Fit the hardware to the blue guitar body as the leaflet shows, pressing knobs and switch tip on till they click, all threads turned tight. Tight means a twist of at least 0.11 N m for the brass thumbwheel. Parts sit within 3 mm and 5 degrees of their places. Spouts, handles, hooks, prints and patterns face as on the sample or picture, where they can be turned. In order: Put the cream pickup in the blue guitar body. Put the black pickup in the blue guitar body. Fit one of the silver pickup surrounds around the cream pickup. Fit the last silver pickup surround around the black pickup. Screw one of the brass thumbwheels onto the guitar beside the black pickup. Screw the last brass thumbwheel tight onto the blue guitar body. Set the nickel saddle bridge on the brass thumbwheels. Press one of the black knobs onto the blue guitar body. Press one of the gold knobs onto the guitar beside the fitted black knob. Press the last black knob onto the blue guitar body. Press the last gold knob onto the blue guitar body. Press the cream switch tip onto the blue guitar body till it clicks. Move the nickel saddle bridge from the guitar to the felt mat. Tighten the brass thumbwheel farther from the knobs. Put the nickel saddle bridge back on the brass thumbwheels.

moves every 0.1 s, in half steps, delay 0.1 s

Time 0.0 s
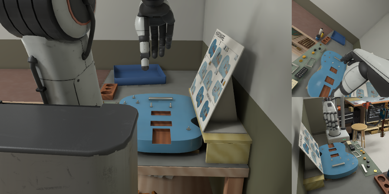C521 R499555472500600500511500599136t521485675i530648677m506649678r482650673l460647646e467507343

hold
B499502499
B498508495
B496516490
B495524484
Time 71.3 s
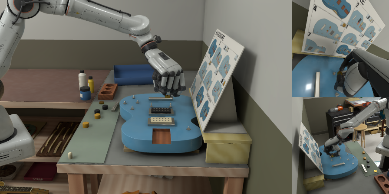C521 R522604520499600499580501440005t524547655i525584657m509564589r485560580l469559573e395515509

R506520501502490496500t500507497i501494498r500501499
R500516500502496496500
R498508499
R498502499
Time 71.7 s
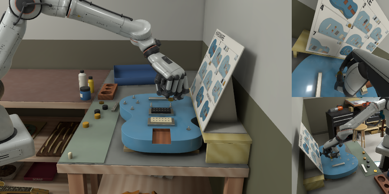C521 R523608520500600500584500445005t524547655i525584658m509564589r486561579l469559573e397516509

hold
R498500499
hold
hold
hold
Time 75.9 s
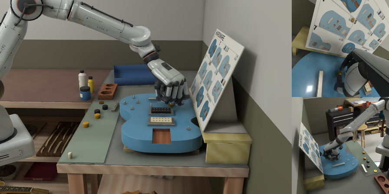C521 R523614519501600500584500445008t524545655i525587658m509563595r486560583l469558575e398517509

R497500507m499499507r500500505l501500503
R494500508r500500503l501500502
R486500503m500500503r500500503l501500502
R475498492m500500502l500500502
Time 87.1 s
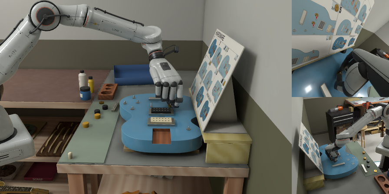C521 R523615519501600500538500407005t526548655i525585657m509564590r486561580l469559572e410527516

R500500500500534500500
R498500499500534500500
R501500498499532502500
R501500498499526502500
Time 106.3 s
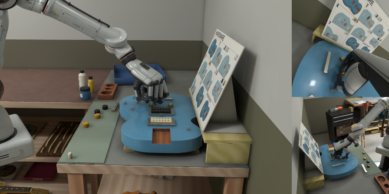C521 R503614523502600500593498462006t526549654i525590658m509562606r486557594l470555585e379507505

R493502466t499499500i500495499
R526502474i500494498
R537500494i500497499
R520498519i500499500
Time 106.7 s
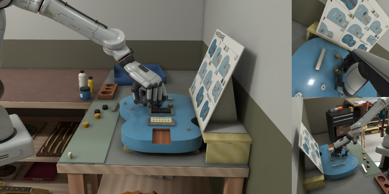C521 R503615516501600500592499462006t524547654i525587657m509562605r486557594l470555585e379507503

R509498525
R505498518t507503499i500501500
Rt507506499
Rt507507499
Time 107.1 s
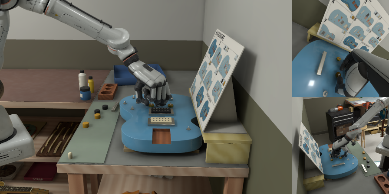C521 R505615519501600500592499462011t520542656i525587657m509562605r486557594l470555585e381508504

Rt506509498i500499500
Rt506510497
Rt506511497
Rt506512497
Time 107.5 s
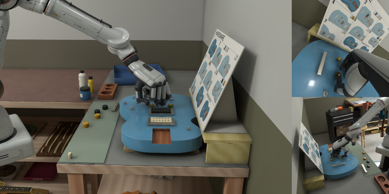C521 R505614519501600500592499462012t523541656i525587657m509562605r486557594l470555585e381508504

Rt505513496
Rt504514496
Rt502514495
Rt501515495
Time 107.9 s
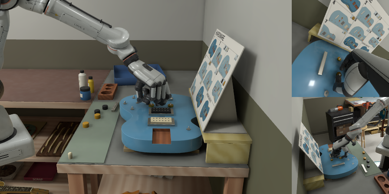C521 R505614520501600500592499462011t527542656i525587657m509562605r486557594l470555585e381508504

R498502495500492500500t500515494
R490502493500478500500t500516494
R491500496500470500500t499514494
R500498504500468500500t498512495
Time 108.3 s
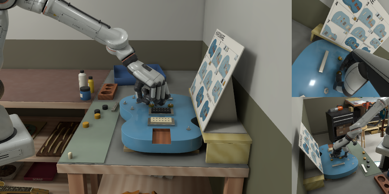C521 R504615520500600500595500469006t528547655i525587657m509562605r486557594l470555585e379507504

R504498506501468498500t497509495
R506496502503468499500t498506496
R505496498503476499500t500507497i501492497m500500498r500500498l500500498
Rt502512494i503486493m500499495r500500496l501500496
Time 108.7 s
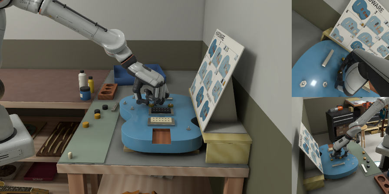C521 R503615520500600500600500492003t525550654i525587657m509562605r486557594l470555585e378507502

R503496499t502517492i503483491r500500496
Rm500500495r500500496l501501496
Rt502519492i503482491m500500495r500500496l501501496
Rt502519491r500500496
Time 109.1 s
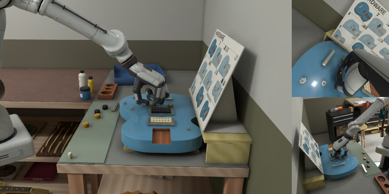C521 R504615520501600501600500497003t525549654i525586657m509561600r486557589l470556580e378507501

Rm500500496r499501496l500501497
Rm500500496r499501496l500501497
Rm501500496r500501496l500501497
R500498500500510500500m501501496r500501497l500501497
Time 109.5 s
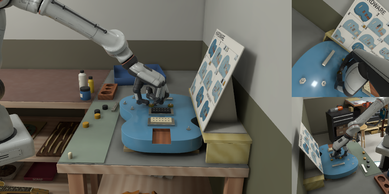C521 R504615520501600501600499496003t525549655i526585657m509561594r486558584l470557576e378507501

R499498502500522500500
R499498502500530500500m500502498r499502498l500501498
R499498502498532499500
R499498502498532499500
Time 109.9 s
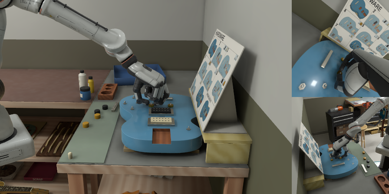C521 R504615520501600501599500483004t525549655i526585657m510563590r486559581l469558573e378507502

R499498502500534500500m500501499r500502499l500501500
R500498500500534500500
R500498500497532501500
R500498500497532501500
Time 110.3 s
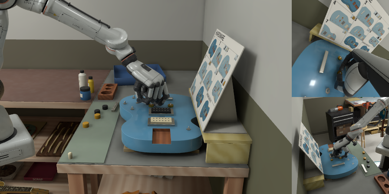C521 R503615520501600501591499459004t525549655i526585657m510564589r486561580l469560572e380508505

R500498500500534500500
R500498500500532500500
R500500500498532499500
R500500500497532501500
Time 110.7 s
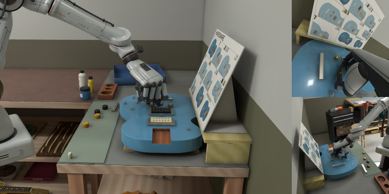C521 R503615520501600500579500439005t525549655i526585657m510564589r486561580l469560572e384509507

R500500500499532502500
R500500500500532500500
R500500500500532500500
R500500500499524502500
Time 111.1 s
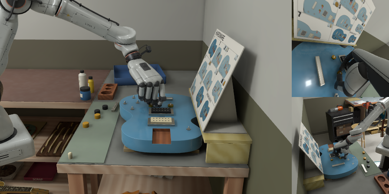C521 R503615520501600500562499422005t525549655i526585657m510564589r486561580l469560572e389512511

hold
R500500500500502500500
hold
R498498499
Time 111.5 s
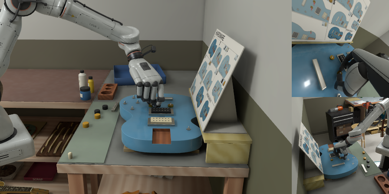C521 R503615520501600500553500415004t525549655i526585657m510564589r486561580l469560572e391513512

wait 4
Rt501510496i501491496
Rt500499500i500499500
Ri500501500
Rt500498500i500502500
Rt500498500
Rm500499503r500499502l500499502
Rm500498506
Rr500499502l500499502
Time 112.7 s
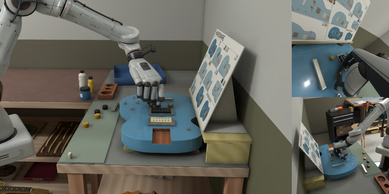C521 R503615521501600500553499415007t525547655i526587658m510564591r486560581l468559573e391513512

Rr500499503l501500502
Rl501500502
Rl501499502
R501500498500492500500
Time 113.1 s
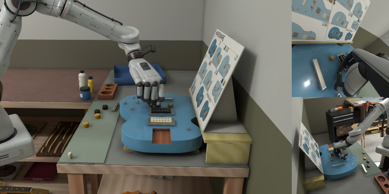C521 R503615521501600500553499415007t525546655i526587658m510562595r486559584l469559576e391513512

R501500498500480500500
R501500498500472500500m500500502r500499502l500499501
R499498497501468498500m500500503l500499502
R499498497501468498500i499500499m499500506r500498504
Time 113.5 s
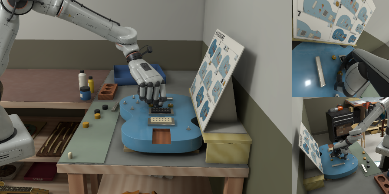C521 R504615521500600499566499425007t525546655i526587658m510562596r486558585l469557577e389512511

R498496499501468498500t499500500r500500503l501500502
R498498499500468500500r500500503l501500502
R499498497501468498500m500500502r500500502l501500502
R499498497501468498500m500500503r500500503l501499503
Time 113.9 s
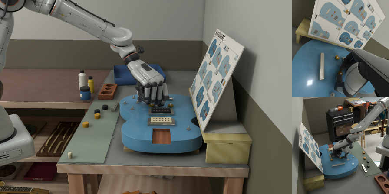C521 R504615521500600499582499443007t524546655i525587657m509562601r486558589l469557580e384510508

R499496497501468498500l500500502
R498496495503476499500l500499502
R499498491502488501500t500501500
R504500491t500502499
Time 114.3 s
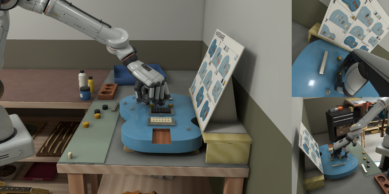C521 R504615520501600500592499461008t524546655i525588657m509562603r486558592l469556583e381508505

R509500493
R516500503
R522502516t500505499
R509502524t501508498
